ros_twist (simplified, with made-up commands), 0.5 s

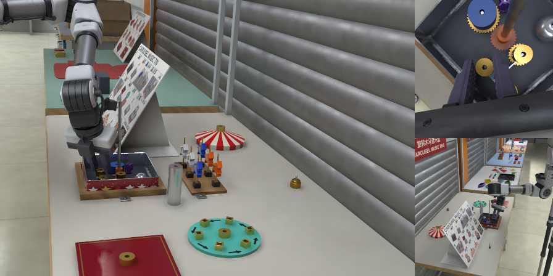R 597 -71 47, 24 38 -89, 86 -52 1, 23. Base. Camera 496 -1214 509, 29 90 -31, 96 -28 7

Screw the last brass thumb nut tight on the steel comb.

twist: {linear: {x: 0.000, y: -0.002, z: -0.002}, angular: {x: 0.00, y: 0.01, z: -1.98}}
gripper: {position: 0.000}
cmd_vel: {linear: {x: 0.000, y: 0.000}, angular: {z: 0.000}}
